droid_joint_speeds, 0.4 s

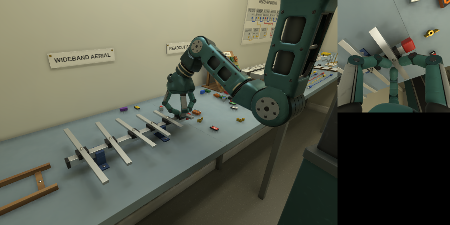R joints -15 -6 125 21 -87 154, 350 113 60, -7 0 -100, -69 -72 5, 15, tips 0 -14 132, 18 10 136, -12 7 133. Torso joints 755. Base. Camera -196 384 368, 83 -34 -44, -38 -92 0

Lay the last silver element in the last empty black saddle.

[0.01, 0.00, -0.02, -0.01, 0.03, 0.02, 1.00, 0.000, 0.000, 0.000, 0.000, 0.000, 0.000, 0.000, 0.000, 0.000, 0.000, 0.000, 0.000, 0.000]
